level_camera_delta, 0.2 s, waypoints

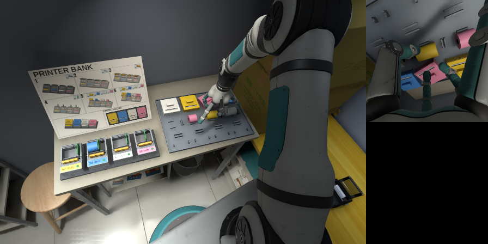R 224 724 563, 0 100 1, -52 -1 85, 51, tips 0 -33 146, 113 -37 129, 20 27 146, -20 27 147, -113 -36 129. Base. Camera 815, 8 83 55, 100 -10 0

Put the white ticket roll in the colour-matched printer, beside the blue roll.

R549502520500493500500t500501500i500500500m499500500r500500500l499499499 B500500500
